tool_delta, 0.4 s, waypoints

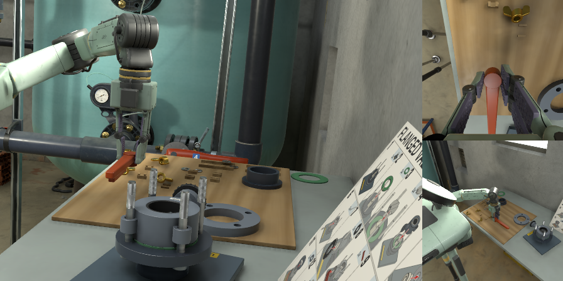R -143 277 1154, 0 100 0, 99 0 -11, 28. Base. Camera 376, 2 20 98, 100 -8 0

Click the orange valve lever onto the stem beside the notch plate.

R500500500500500500492 B501505500
